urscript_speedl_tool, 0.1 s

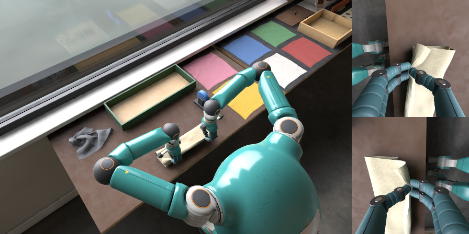R 143 1056 668, 0 100 0, 62 0 -79, 0, tips 0 -7 143, 12 6 144, -12 6 144. L -32 1059 548, 1 100 0, -61 1 79, 0, tips 0 6 142, 12 -7 145, -12 -8 145. Base. Camera 1119, -2 80 60, 100 2 0

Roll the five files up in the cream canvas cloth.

speedl(in_tool([0.001, 0.018, 0.025, 0.00, 0.00, 0.00]), a=5) # right
rq_move(255) # right
set_thumb([0.000, 0.000, 0.000]) # right
set_index([0.000, 0.000, 0.000]) # right
set_middle([0.000, 0.000, 0.000]) # right
speedl(in_tool([0.000, -0.013, 0.022, 0.00, 0.00, 0.00]), a=5) # left
rq_move(255) # left
set_thumb([0.000, 0.000, 0.000]) # left
set_index([0.000, 0.000, 0.000]) # left
set_middle([0.000, 0.000, 0.000]) # left
set_base([0.000, 0.000, 0.00])
